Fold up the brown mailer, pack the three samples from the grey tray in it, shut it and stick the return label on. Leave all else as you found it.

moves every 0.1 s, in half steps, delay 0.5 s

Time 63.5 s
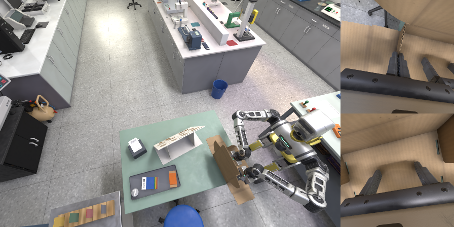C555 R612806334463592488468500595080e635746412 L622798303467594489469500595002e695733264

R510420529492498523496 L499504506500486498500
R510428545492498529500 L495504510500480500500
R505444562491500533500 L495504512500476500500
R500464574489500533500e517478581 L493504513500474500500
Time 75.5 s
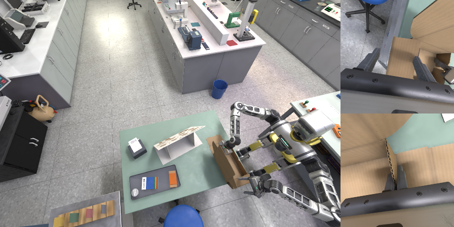C555 R598806356458590486469500595003e637744433 L624784292446583513471466590080e717736248

L495544508463500487495
L501554490461500485500
L504562482460498481495
L507574469458498479500
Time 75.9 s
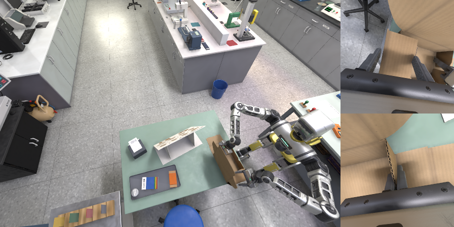C555 R598806356458590486469500595003e637744433 L620789304448585508470473592071e706735254

L512586457456496478495
L514586449456494474500
R494506497500500500500 L494508497500500498500
L494506497498500498500
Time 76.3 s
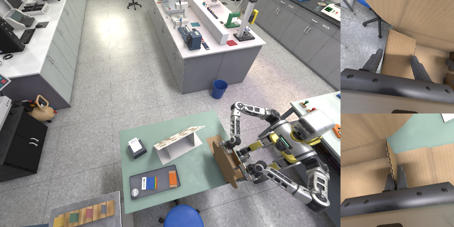C555 R598806356457589486469500595003e637744433 L619791309451586487470498595064e696730265

R496506496500500502500
L500508496492500497510
L500508496
R500512500498500504500 L500510498496500496496
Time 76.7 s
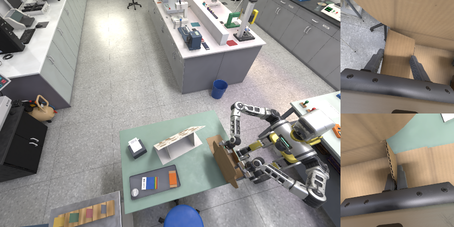C555 R598806356458589486469500595003e637744433 L618791309452585480471506595063e692728270

R502520502497500508500 L500510500496500496495
R504526504497500510510 L500510498498502496497
L500510498498502498500
hold
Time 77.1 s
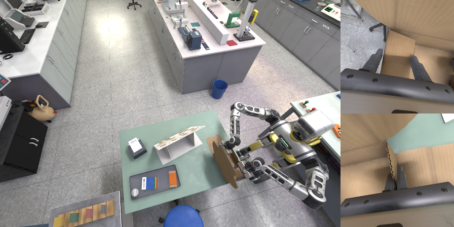C555 R598806356458590486469500595003e637744433 L618791309451585480470506595072e693728269

hold
L500510496500500496496
R502526504 L501514492
L501516490
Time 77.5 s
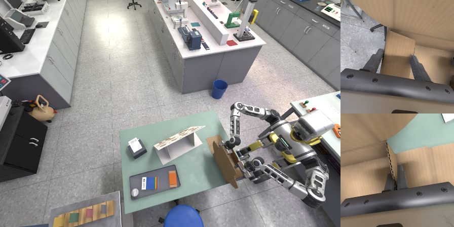C555 R598806356458589486469500595012e637744433 L618791309452585479471507595064e692728270

L501520490498500498496
L503522490
hold
hold
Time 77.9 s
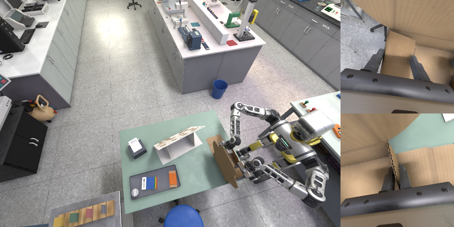C555 R598806356457589485469501595012e637744433 L618791309452585479471507595063e692728270

L501522490498498494507
L501520490498498494509
R500520502500500502500 L501518490
R500514500502500498500 L501514492
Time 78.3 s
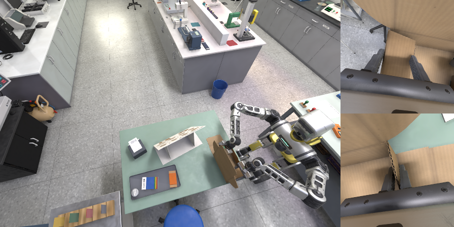C555 R598806356457589485469501595013e637744433 L618791309450584479471506596062e693728269

R498508498502500496500 L501512492
R498502498500500496488 L501512492498500494500
R498502498500500498500
R500502496
hold
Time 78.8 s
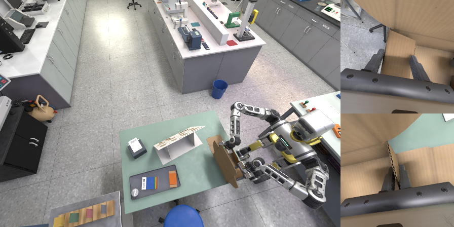C555 R598806356459590486469501595013e637744433 L618791309450584480471506595062e693728269

L501512494500500496510
L503508492512500495500
L505504492526498494495
R500504498497500506500 L505500492534500499495
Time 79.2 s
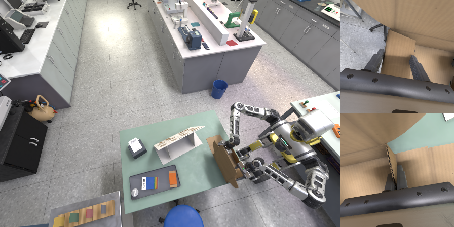C555 R598806356461591487469500595003e637744432 L618791309452585479471506595062e693728269

R500508500495500512500 L503500492535500505500
R500514500495500512500 L501500494523500506497
R500522502497500510500 L500500498508500503495
R500526504497500510500
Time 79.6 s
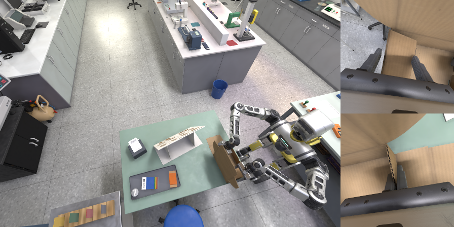C555 R598806356462591487469500595003e636744432 L618792308453587485471501596071e694729268

R501530506 L498502500500500500495
R501530506497500512500
hold
hold
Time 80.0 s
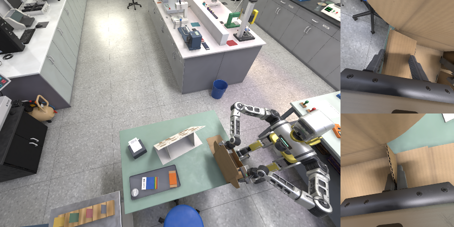C555 R598806356459590486469500595003e637744433 L619791307451587501470482594058e700733260

hold
hold
hold
hold
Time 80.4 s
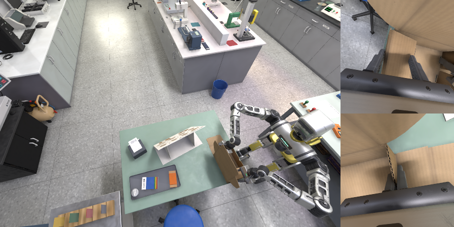C555 R598806356460590486469501595003e637744433 L619791307450587501471482594057e700734259

L498502502
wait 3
L502520500483500493500e482486522
L504536498469498489495
R498528504 L503540494463498487500
L505540488463500489495
L505538484463500489494
L504534482465500487500
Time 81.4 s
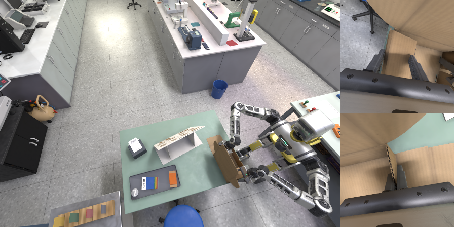C555 R598806356460590486469500595003e637744433 L619792307451587500470483594057e700734259

L504518482469498489500
L503502486475500492495
L501496488486500495500
L501498490494500499497
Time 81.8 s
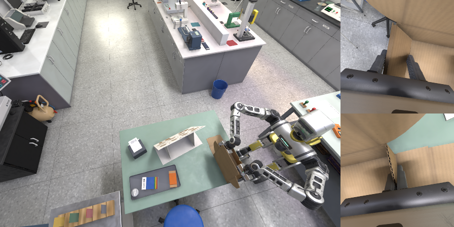C555 R599806356460591486469500595003e637744433 L620800305458588476470511595047e692731268

hold
hold
hold
L499502494500498500495
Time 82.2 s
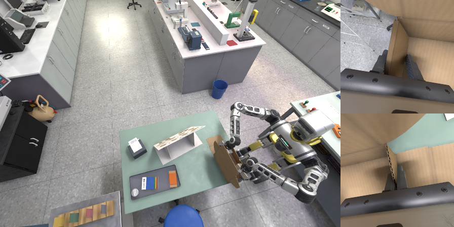C555 R599806356460590486468501595003e637744433 L621803302465584459471532590042e687730275

hold
L499500494498500500495
hold
L498502498500500500497
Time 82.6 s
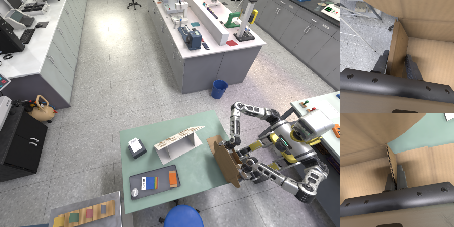C555 R599806356460590485468501595003e637744433 L622802302465584458471533590040e687730276

L498502498
hold
L498500500498500498495
hold
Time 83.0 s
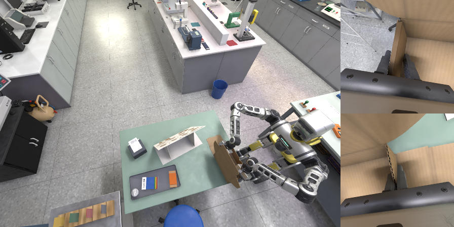C555 R599806355460590486468501595003e637744433 L622802301465583458471533590031e687730275

L498502500500500500500
L500510500504500502500
L500518500508500503495
L500524498506500501500
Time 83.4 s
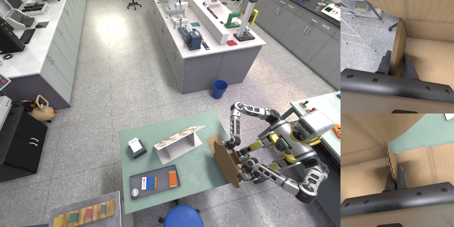C555 R599806356460591486468501595003e637744433 L622802301465584458471533590028e687730275

L500530498502500500500
L500536498500500500500
L500540498
L500540496504500500500
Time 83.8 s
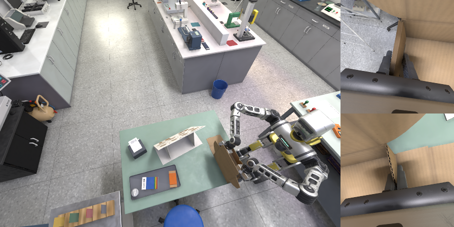C555 R599806356460591486468500595003e637744433 L622803301464584461471530591026e688730274

L500538496508500501510e503512490
hold
hold
L497528492497502506495
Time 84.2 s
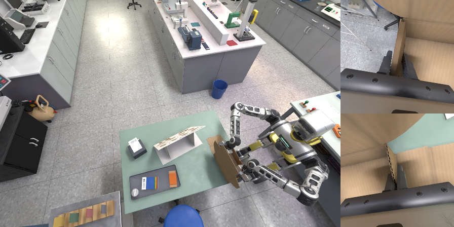C555 R599806356460591487469500595003e636744432 L622804301463585464470526592025e688732272

hold
hold
L497528492497502506497
hold
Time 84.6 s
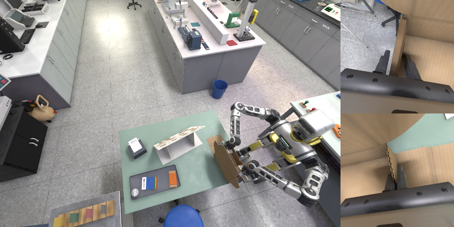C555 R599806356460591487469500595003e637744432 L622805301465588468470521593035e689732271

hold
R496516500499500508528 L499526492
R500504500498500504500 L501524492
R508480505498500504500
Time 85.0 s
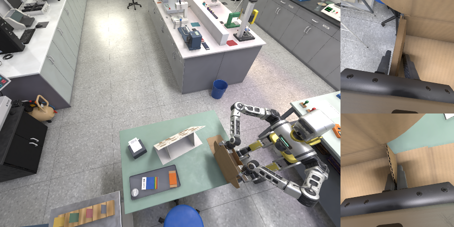C555 R599806356460591487469500595003e637744432 L622805302465588468470521593027e689732271

R521452508e510470521
R527426510
R526422520498500504487
R506432544496500504500
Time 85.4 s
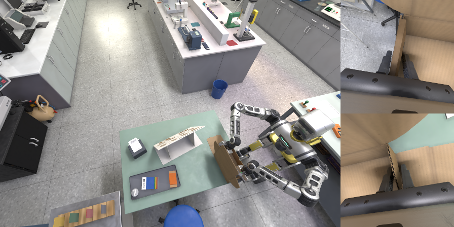C555 R599806356462592487469500595031e636744432 L622805302465588469470521593027e689732271

R482450570494500502482
R461472590494500502500
R454492596494500504495
R454520598498500504500e537524577
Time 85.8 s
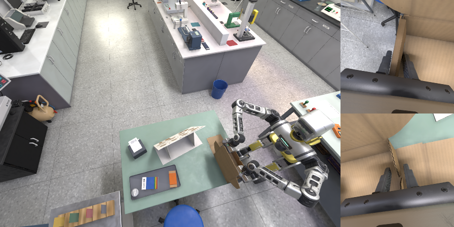C555 R604795358460590486469501595031e638739435 L622805301465588469470521593027e689732271

R458542596502500502500e536526565
R465556589504500502500e533532555
R472564577506500501500e526534542
R482564550e516522525
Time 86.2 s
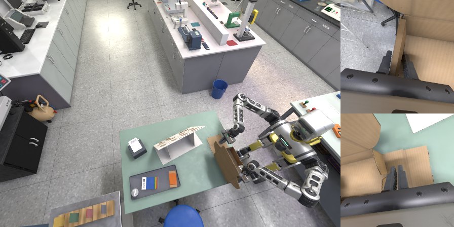C555 R600785374457589482469504595000e644737450 L622805301465588469470521593027e690732271

R490558525502500502500
R497548506
R500540496
R501524494
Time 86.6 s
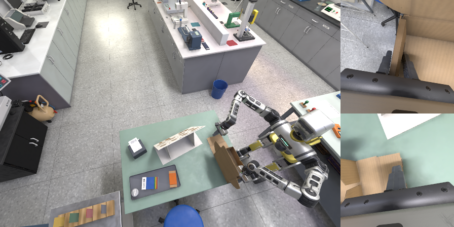C555 R592794394455588483468502595000e651743464 L622805301465588469471521593027e690732271

R500508496
hold
hold
R500506496 L500524498
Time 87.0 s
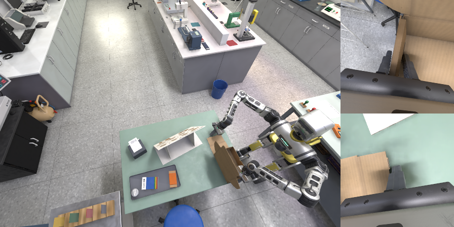C555 R590806398455588484468500595000e653748468 L622805301465588469471521593027e690732271

R502506496 L498524500
hold
R501506494500498498500
R503508490
R505510484
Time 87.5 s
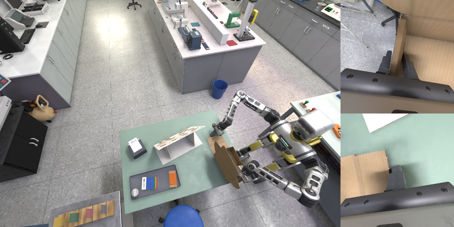C555 R590807398454587484468500595000e653748467 L622805301465588469471521593027e690732271

R506510477
R508508475
R506502479
R503494486
R505480484494498497500
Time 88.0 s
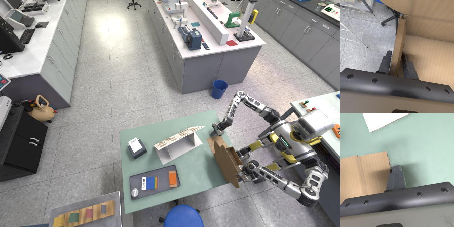C555 R590807398454587485468500595000e653748467 L622805302465588469471521593027e689732271

R504464482490498497500
R508456477488498495500
R510452471490498495500
R511454467492498497500
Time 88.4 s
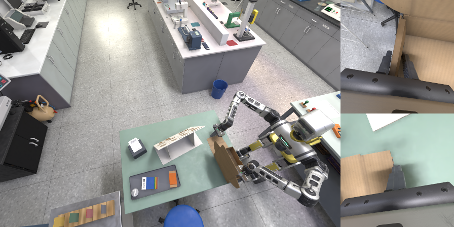C555 R591807396454588486468499595000e651748466 L622805302465588469471521593027e689732271

R511458465492498497500
R508466471
R503480484494500497500
R493506515494500499500 L498524498
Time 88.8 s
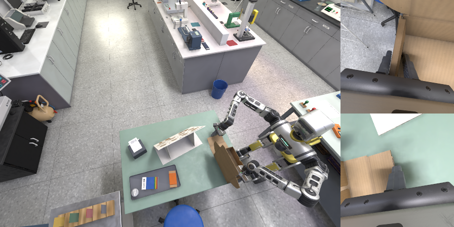C555 R591800395455588482468504595000e652747466 L622805302465588469471521593027e689732271

R486532543494500499500
R484554548e525518532
R487564533
R493562513
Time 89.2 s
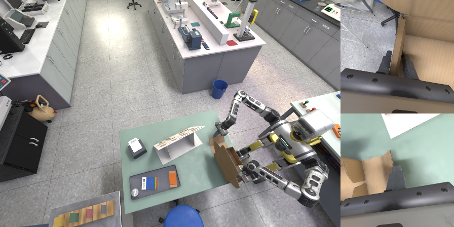C555 R593791389457588478468508594000e651744465 L622805302465588469471521593027e689732271

R500556498
R501532494
R500512496
R500508496 L500524496
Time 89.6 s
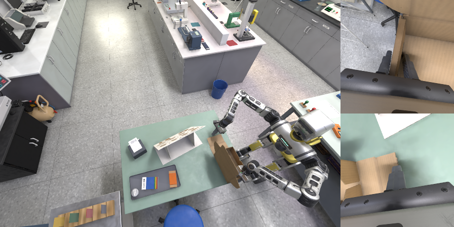C555 R591798397458587475468512594000e655748470 L622805302465588469471521593027e689732271

hold
hold
R503506488498500498500
R508502479496500496500
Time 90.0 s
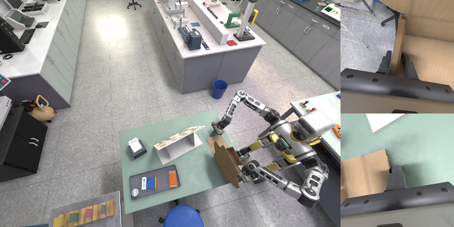C555 R591807397458587475468512594000e655750470 L622805302465588469471521593027e689732271

R510488473492500495500
R508466475488500495500
R511446463484500495500 L498524496
R514440453481500494500
R517438442483498493500
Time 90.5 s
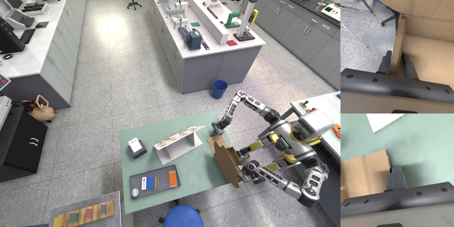C555 R591807396457587474469513594000e654750470 L622805302465588469471521593027e689732271

R519440438486498495520e486478481
R519448438488500495500e484478477
R517460440490500497540e482478471
R515474443494500499530
